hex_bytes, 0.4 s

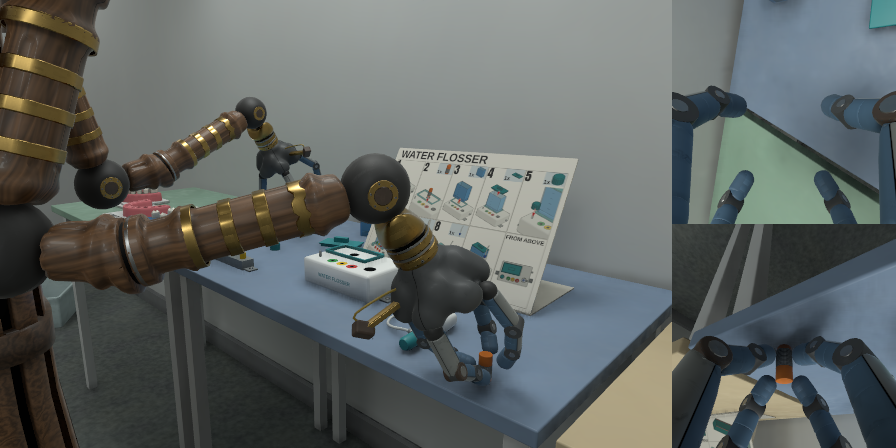R 194 330 614, 53 84 13, 41 -39 82, 32, tips 0 -26 179, 26 0 179, 0 26 179, -25 0 179. L -117 250 1454, 37 84 40, 32 28 -90, 108, tips 0 64 179, 64 0 179, 0 -63 179, -64 0 179. Base. Camera 365, 0 23 97, 100 1 0

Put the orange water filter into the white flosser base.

800800800800800800EB780087D80076B7F97FF80077B7FF8917F97FE800800800800800800731800800800800800800800800800800800800800800800
